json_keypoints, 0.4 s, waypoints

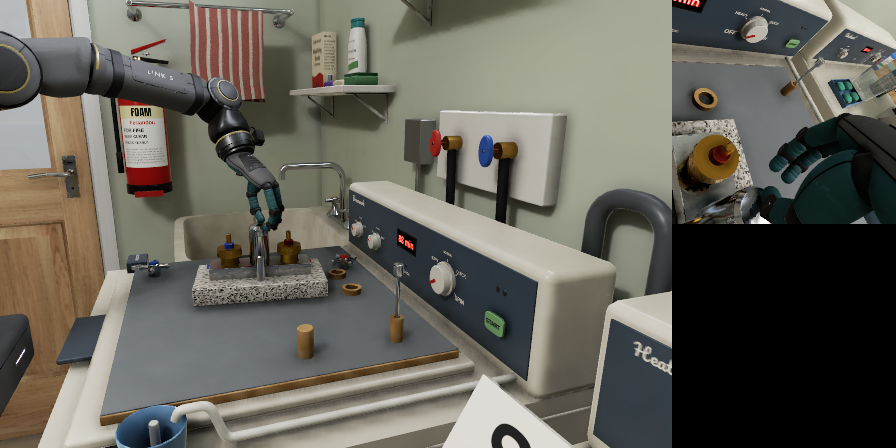R 541 153 142, -2 6 -100, 43 -90 -6, 17, tips 15 34 99, 20 63 105, 6 63 105. Base. Camera 414 -615 335, 31 92 -25, 95 -32 0
{"arm": {"points": [543.7, 145.2, 262.2, 533.5, 169.2, 143.6, 549.4, 136.3, 141.3], "thumb": [15.2, 33.8, 99.3], "index": [20.3, 62.6, 105.3], "middle": [5.8, 63.3, 104.9]}, "base": [0.0, 0.0, 0.000]}

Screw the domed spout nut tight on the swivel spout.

{"arm": {"points": [545.3, 161.7, 252.1, 500.0, 176.0, 135.0, 574.9, 151.0, 129.7], "thumb": [14.4, -3.0, 102.7], "index": [20.3, 62.8, 105.3], "middle": [5.8, 63.4, 104.9]}, "base": [-0.1, 0.1, 0.000]}
